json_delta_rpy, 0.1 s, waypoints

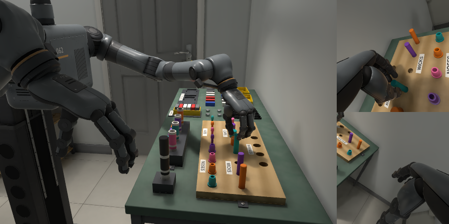R 407 -450 213, 0 0 -100, 100 0 0, 96, tips 17 -13 122, 29 106 123, 6 107 125, -18 107 121. L 667 -37 71, 0 0 -100, -71 70 0, 22, tips 17 -27 124, 25 -66 125, 6 -66 125, -13 -40 66. Base. Camera 589 -787 412, -17 92 -34, 99 17 -3

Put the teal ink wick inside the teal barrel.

{"right": {"position": {"x": 0.3, "y": -0.3, "z": 0.0}}, "left": {"position": {"x": 0.3, "y": 0.0, "z": -3.4}, "grip": 0.18, "thumb": {"thumb_x": 0.0, "thumb_y": -2.3, "thumb_z": 0.0}, "index": {"index_x": -0.8, "index_y": 4.3, "index_z": 0.0}, "middle": {"middle_x": 0.0, "middle_y": 3.9, "middle_z": 0.0}, "ring": {"ring_x": -0.2, "ring_y": 0.1, "ring_z": -0.2}}}
